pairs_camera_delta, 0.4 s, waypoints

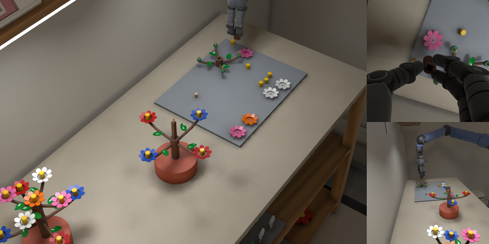R 189 -327 2122, 2 72 69, -30 66 -69, 13, tips 0 -19 176, 15 17 178, -15 17 178. Base. Camera 1390, -3 -70 -71

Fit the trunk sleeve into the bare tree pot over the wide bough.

position x=-18 y=+24 z=-158 rotation rx=+0.1 ry=+0.1 rz=+0.5 grip=-13 thumb thumb_x=+0 thumb_y=+5 thumb_z=-2 index index_x=+0 index_y=-3 index_z=-1 middle middle_x=+0 middle_y=-3 middle_z=-1 | base forward=+0 left=+0 turn_left=+0.0
